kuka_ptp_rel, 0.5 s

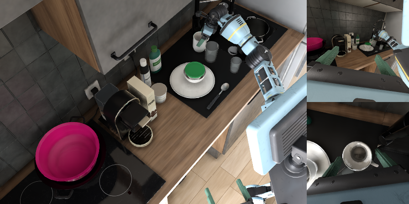R joints 81 89 -23 43 -101 89 -30, 342 -856 86, 36 -12 -92, -32 -95 0, 101. L joints 98 49 -28 132 -80 47 0, 398 76 319, 26 -96 -7, -96 -24 -17, 110. Torso joints 365. Camera 576 401 1391, 4 -54 -84, -100 5 -7

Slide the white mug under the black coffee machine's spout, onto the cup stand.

R: PTP_REL {A1 -0.90, A2 -1.36, A3 -0.56, A4 -1.39, A5 0.08, A6 -1.95, A7 -0.30}
